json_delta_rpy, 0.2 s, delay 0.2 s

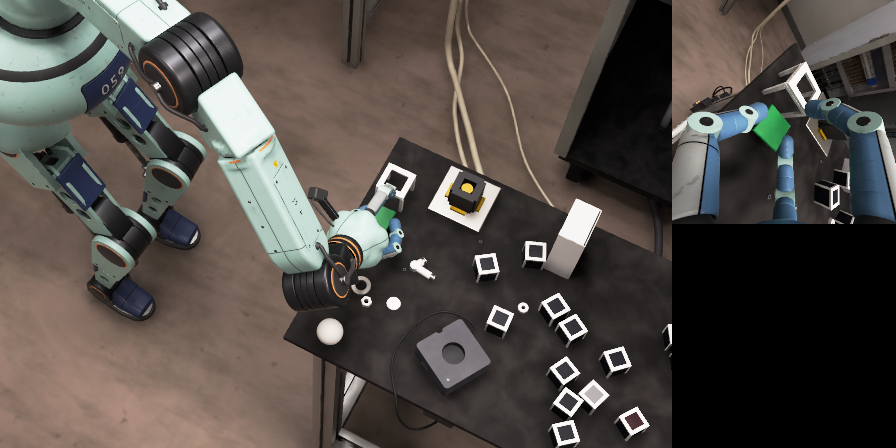R 561 -14 43, 2 83 -56, 88 25 40, 41, tips 0 -27 146, 28 16 147, -22 15 147. Base. Camera 836 -765 1594, -19 40 -90, 89 46 2

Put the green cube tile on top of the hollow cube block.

{"arm": {"position": {"x": 7.5, "y": 7.0, "z": 10.8}, "rotation": {"roll": 0.2, "pitch": 0.5, "yaw": -7.9}, "grip": 0.18}}
